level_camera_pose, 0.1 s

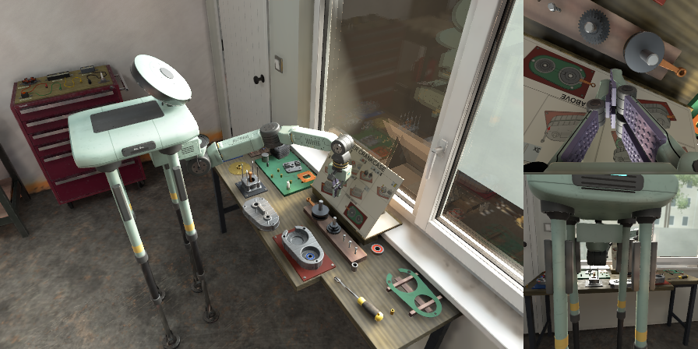R 285 1032 1224, 0 100 0, -77 0 63, 0. Base. Camera 1209, -3 60 80, 100 4 0
R571758556500600500423500563000 B500500500

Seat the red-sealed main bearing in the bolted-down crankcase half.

R571758556500600500422500563000 B500462500
